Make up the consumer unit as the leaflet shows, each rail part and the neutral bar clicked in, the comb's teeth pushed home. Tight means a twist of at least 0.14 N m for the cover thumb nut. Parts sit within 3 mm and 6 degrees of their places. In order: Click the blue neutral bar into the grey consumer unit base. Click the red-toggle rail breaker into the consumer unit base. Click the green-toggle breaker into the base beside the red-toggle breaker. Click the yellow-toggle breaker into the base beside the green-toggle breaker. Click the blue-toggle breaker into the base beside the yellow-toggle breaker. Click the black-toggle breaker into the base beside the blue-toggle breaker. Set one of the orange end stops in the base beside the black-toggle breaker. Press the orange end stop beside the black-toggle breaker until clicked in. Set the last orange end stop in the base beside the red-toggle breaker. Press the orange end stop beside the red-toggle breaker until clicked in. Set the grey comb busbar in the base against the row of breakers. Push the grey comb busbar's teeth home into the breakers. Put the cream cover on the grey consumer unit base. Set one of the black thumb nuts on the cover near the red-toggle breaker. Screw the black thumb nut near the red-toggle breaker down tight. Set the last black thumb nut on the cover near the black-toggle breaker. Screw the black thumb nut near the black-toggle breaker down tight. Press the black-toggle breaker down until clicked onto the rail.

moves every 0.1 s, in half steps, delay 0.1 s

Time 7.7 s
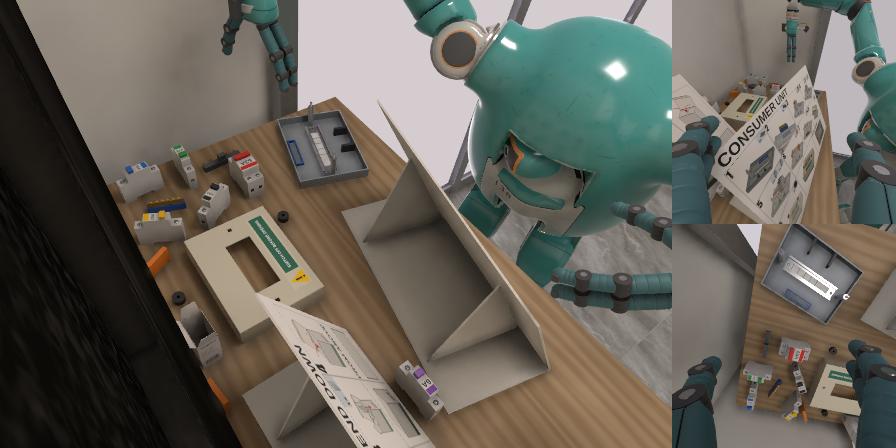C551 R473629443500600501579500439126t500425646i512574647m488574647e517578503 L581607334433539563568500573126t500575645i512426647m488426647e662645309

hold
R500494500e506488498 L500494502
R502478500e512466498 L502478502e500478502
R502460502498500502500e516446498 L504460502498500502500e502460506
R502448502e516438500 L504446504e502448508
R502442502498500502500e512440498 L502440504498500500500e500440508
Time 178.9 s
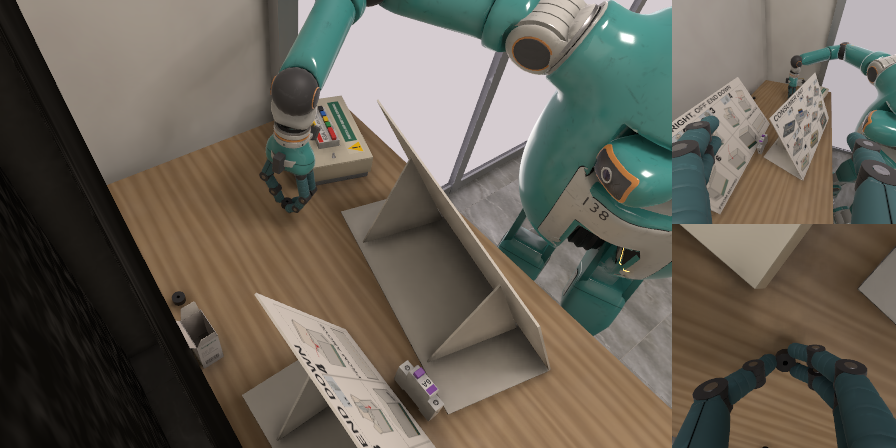C551 R489675406493600494591504459011t500484645i512512646m488513646e521603476 L606584294428539557562500578126t500575645i512426647m488426647e692617286

R528476526495434515500
R538464538500434512500
R547456554504434509500
R554456567510432502500t500510496i500492497m500492497
R557462574517434497500t500511496i500491497m500491497
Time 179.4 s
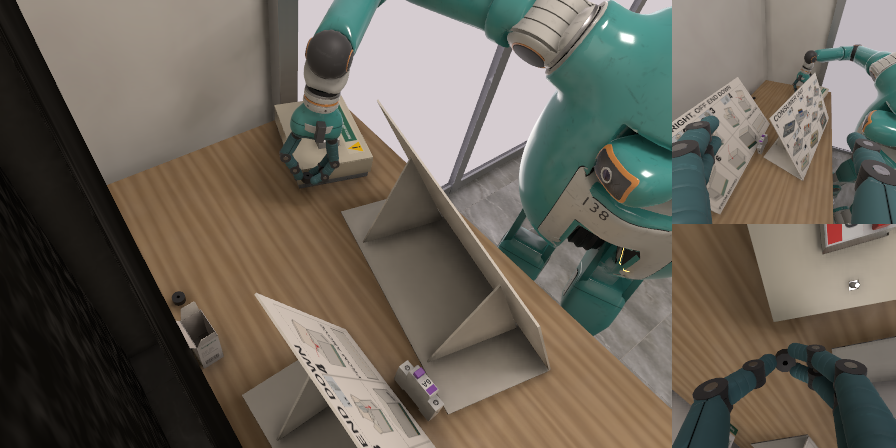C551 R500666416489599487597514521011t500484645i512512646m488513646e533605491 L606584294428539558562500578126t500575645i512426647m488426647e692617286

R550478571520436494500t500513495i500490496m500490496
R539494560520444492500m500489496
R527502542514462492500t500514495i500489496
R514504525507480493500t500511496i500491497m500490497
R506504511505490497500t500509496i500493497m500492497
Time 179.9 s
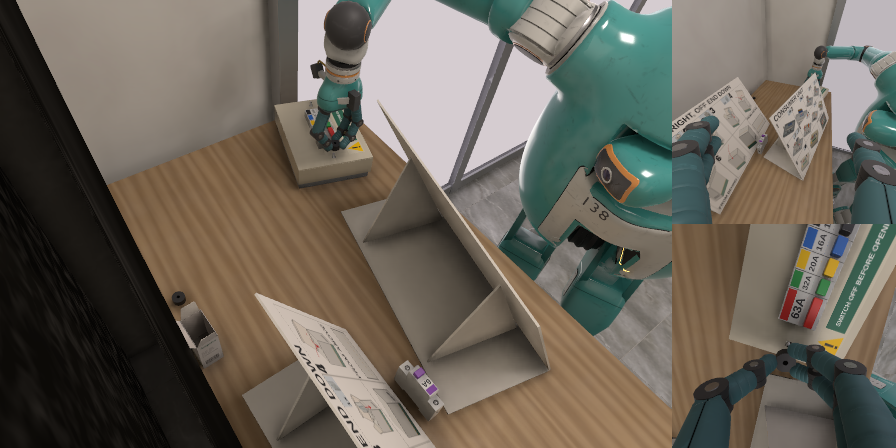C551 R511662433499600498576502565010t500485645i512512646m488513646e543605501 L606584294428539557562500578126t500575645i512426647m488426647e692617286

hold
Rt500509496
hold
hold
R496508497500500498500
R493514497
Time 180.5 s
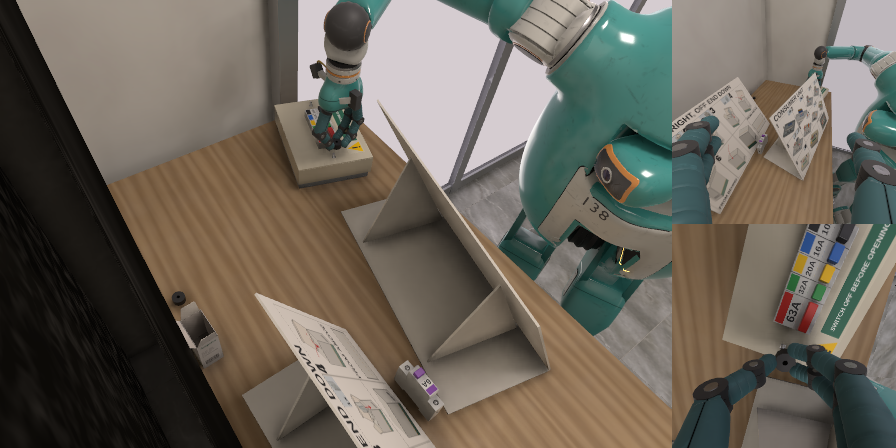C551 R511662433499600500574501567011t500484645i512512646m488513646e543605501 L606584294428539557562500578126t500575645i512426647m488426647e692617286

R494516497
R498516500
R500512500
R500510500
R500508500
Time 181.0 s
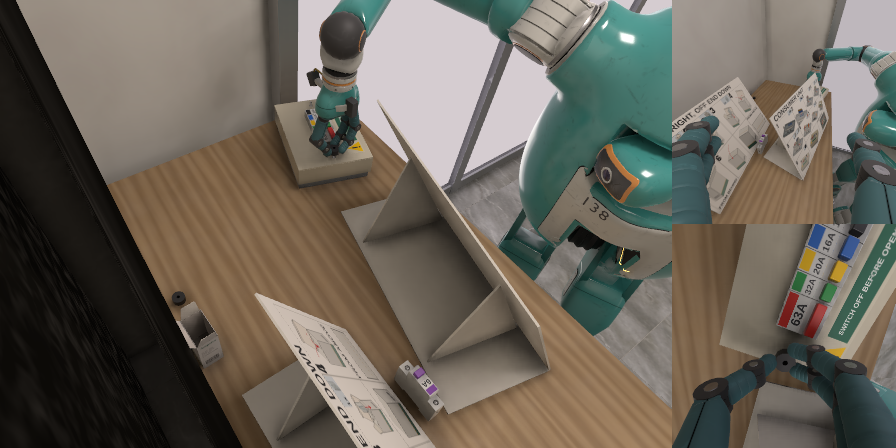C551 R510666433500600500574500567011t500484645i512512646m488513646e542605500 L606584294428539557562500578126t500575645i512426647m488426647e692617286

R500508500t500511496i500492498m500491497
R500508500500502500500t500509496i500493498m500492497
R500506500t500510496
Ri500492497m500491497
Rt500511495i500491496m500490496
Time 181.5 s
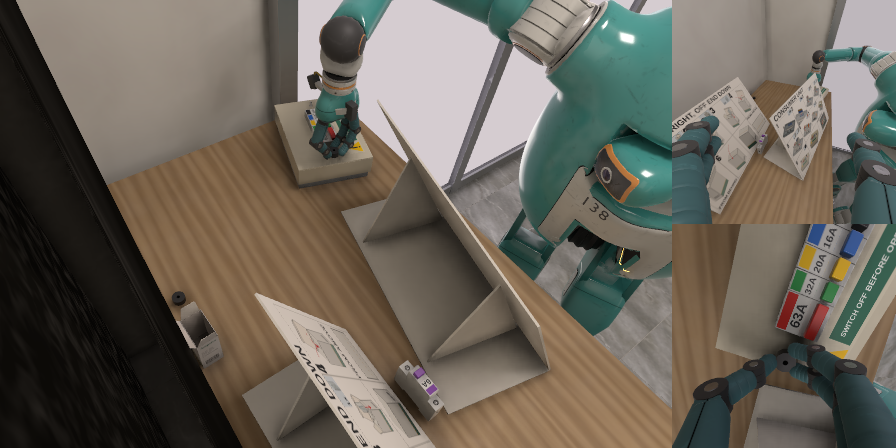C551 R510668433500600500575500566011t500485645i512512647m488512646e542605500 L607584294428539557562500578126t500575645i512426647m488426647e692617286

Rt500513495i500490496m500489496
Ri500489496
R500502500500508500500t500516493i500488495m500487495
R500502500500548500500t500519492i500485494m500485494
R500502500500592500500t500519491m500484493
R500502500500612500500
R500502500500618498500
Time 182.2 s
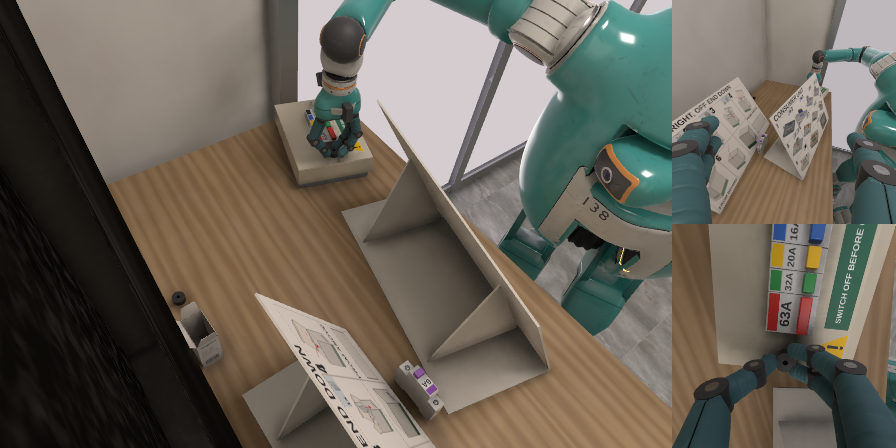C551 R510668433500600500593500536009t500485645i512512646m488512646e543606500 L606584294428539557562500578126t500575645i512426647m488426647e692617286

R500502500500618498500e500506500
R500502500500616500500
R500502500500616500500
R500502500498618500500
R500502500498618500500
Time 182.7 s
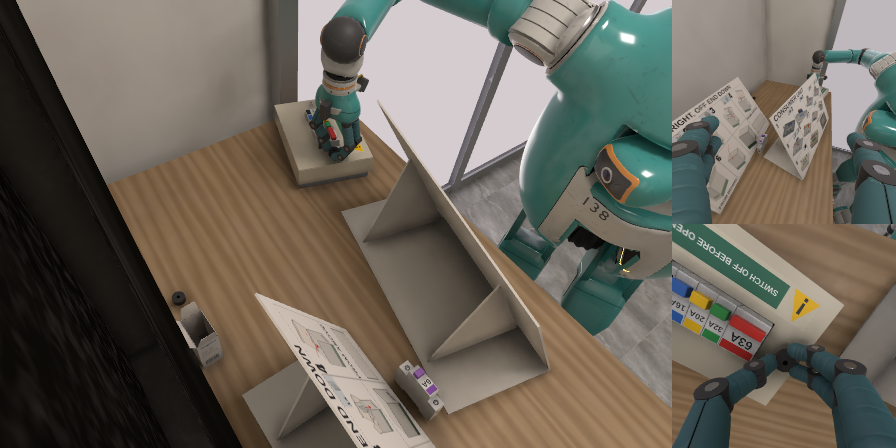C551 R510668434500600500574500433009t500485645i512511646m488512646e543609500 L607584294428539557562500578126t500575645i512426647m488426647e692617286

R500502500500618498500
R500502498500616498500
R500502498500618500500
R500502500500616500500
R500502500498618498500
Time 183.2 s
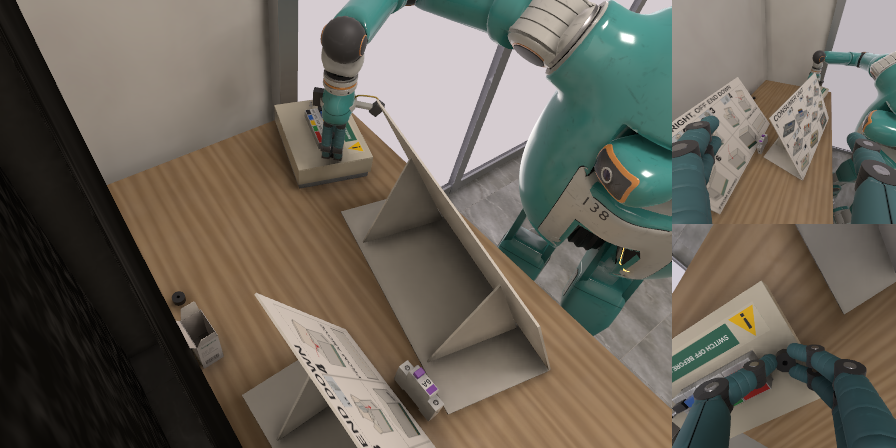C551 R511668433500600500474500404009t500485645i512511646m488512645e544614500 L607584294428539557562500578126t500575645i512426647m488426647e692617286

R498502500498618498500
R498502498500618498500
R498502500500618500500
R498502500500610500500e502506500
R498502500500568500500
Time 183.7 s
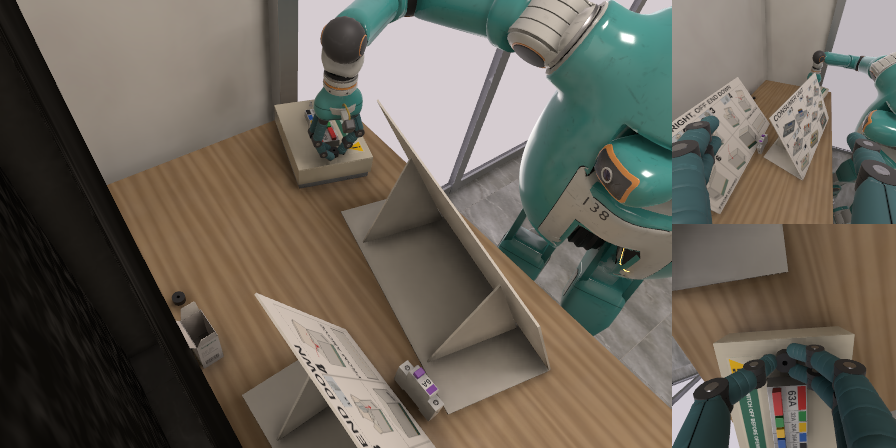C551 R511668433500600500402500481009t500485645i512511646m488512645e545619499 L607584294428539557562500578126t500575645i512426647m488426647e692617286

hold
R498502500500504500500
hold
R500500500
hold
hold
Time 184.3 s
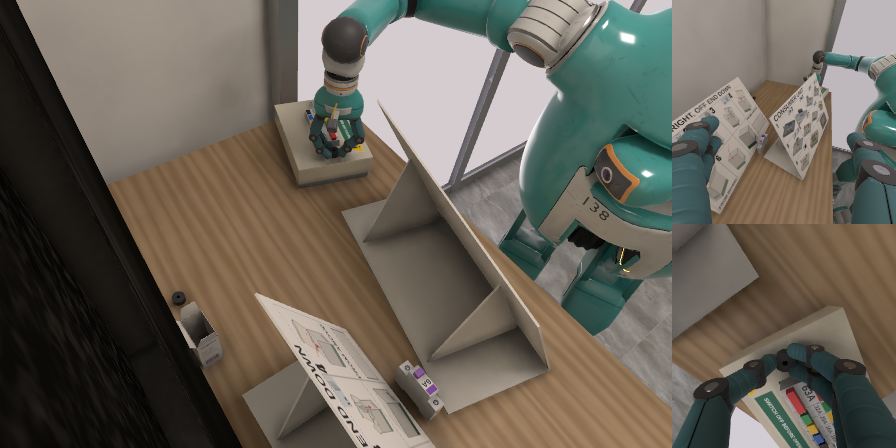C551 R511668433500600500401500511009t500485645i512511646m488512645e544619499 L606584294428539557562500578126t500575645i512426647m488426647e692617286

hold
Rt500517493i500488495m500487495
Rt500507497i500495498m500494498
R498502500t500499500i500501500m500501500
Rt500498500i500502500m500502500
Rt500497500i500503500m500503500
Ri500503500m500503500
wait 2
R500500500500498500500
R500494500500478500500i500503500m500502500
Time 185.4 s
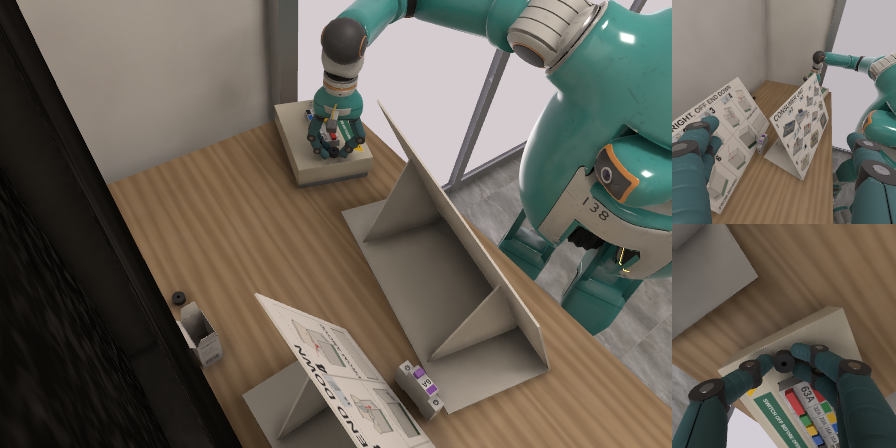C551 R511668433500600500401500511018t500481645i512515646m488516646e544619499 L606584294428539557562500578126t500575645i512426647m488426647e692617286

R502488502500452500500
R502486502500422500500i500503500m500503501
R502490502502398500500t500499500
R500494500500388500500
R500498500500384500500
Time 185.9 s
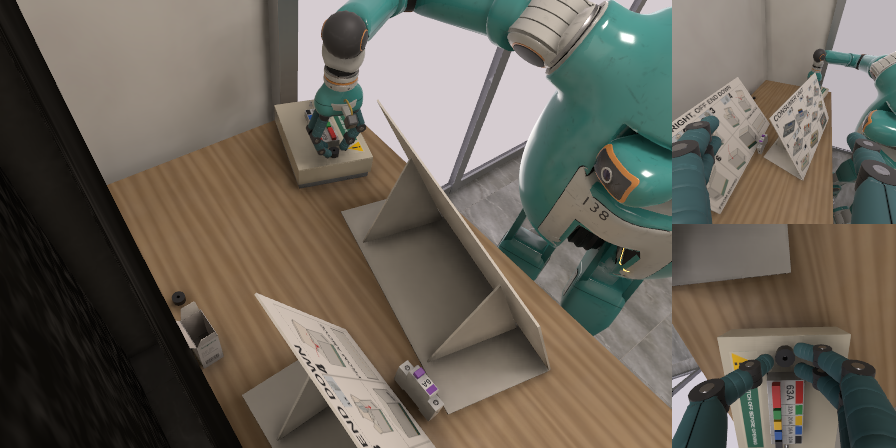C551 R511666434500600500410500456020t500481645i512518646m488518646e544616500 L606584294428539557562500578126t500575645i512426647m488426647e692617286

R498500502500384502500
R498500502500384502500
R498500500500384500500
R498500500500384500500
R500500500500386502500
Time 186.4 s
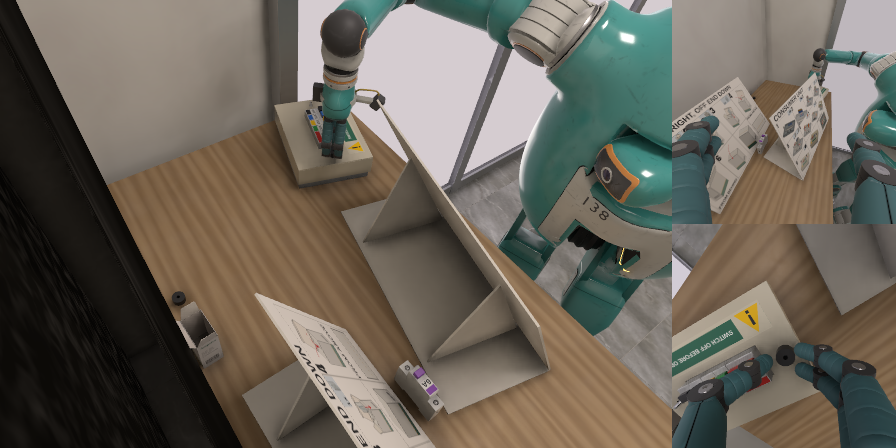C551 R510665434500600500499500400022t500480645i512519646m488519647e544612500 L606584294428539557562500578126t500575645i512426647m488426647e692617286

R500500500500384502500
R498500500500384502500e496478499
R498500498500384502500
R498500498502386502500
R500500498502384500500
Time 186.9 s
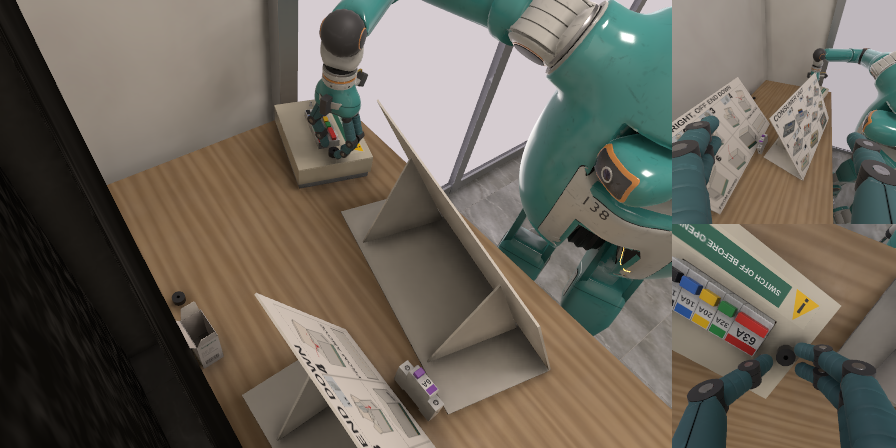C551 R510665433500600500588500453022t500480645i512519646m488519647e543608501 L606584294428539557562500578126t500575645i512426647m488426647e692617286

R500504498500384500500
R500508498500384500500t500502500i500498500m500497500
R500510500500404502500t500504500i500495500m500495500
R500512500500434502500m500495500
R500508500500502500500t500504500i500495500m500495500
